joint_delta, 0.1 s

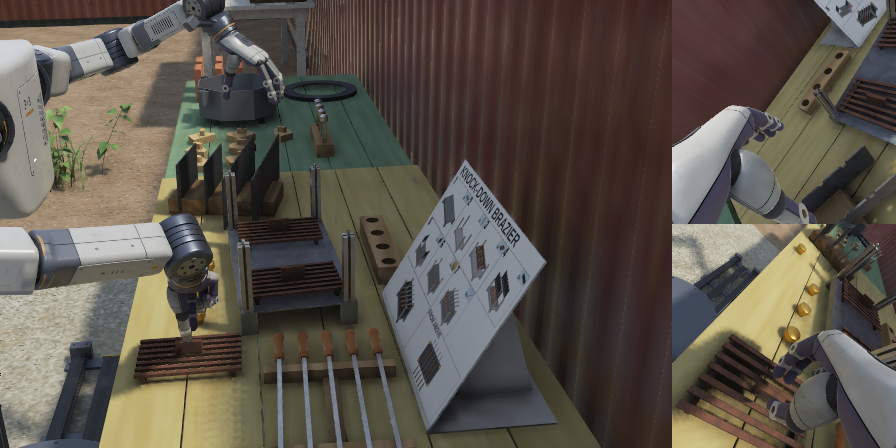R joints 50 80 -67 114 113 -60 -70, 389 -296 63, 0 0 -100, 0 100 0, 24, tips 15 27 124, 23 66 125, 6 67 125, -10 40 66, -22 39 59. L joints 77 70 -54 112 85 -78 16, 520 302 293, 0 0 -100, -91 42 0, 96, tips 15 12 123, 21 -105 124, 5 -106 126, -12 -106 121, -28 -103 103. Torso joints 654. Base. Camera 501 -1454 732, 11 91 -39, 99 -12 -2

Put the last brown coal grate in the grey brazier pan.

R500495474490495522487498t500503500i500498500m501498500r500500500l500500500 Lt500500501i500500500m500500500r500500500l500499499 B500500500
